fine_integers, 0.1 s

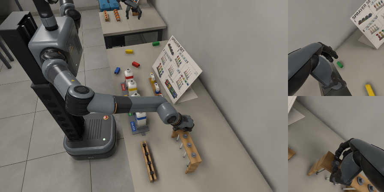R 682 -426 914, -1 0 -100, 98 18 -1, 9, tips 17 27 107, 25 62 109, 6 44 75, -13 40 67. L 473 472 1081, 0 0 -100, -100 0 0, 68, tips 17 -4 124, 27 -89 125, 6 -89 125, -13 -41 66. Base. Camera 450 -871 1720, 5 64 -76, 100 -8 0
68179,-42636,91428,-20108,-24093,108,912,1749,2718,10733,2530,6182,10893,560,4379,7493,-1311,4030,6690,47282,47160,108141,22147,-22205,-19,6826,1670,-422,12369,2742,-8904,12469,560,-8893,12469,-1313,-4050,6644,0,0,0

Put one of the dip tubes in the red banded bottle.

68155,-42636,91404,-20106,-24092,117,682,1740,2919,10711,2526,6098,10871,560,4450,7502,-1312,4028,6718,47283,47149,108146,22148,-22205,-21,6839,1662,-362,12371,2759,-8922,12469,560,-8868,12471,-1331,-4055,6592,-18,0,-2
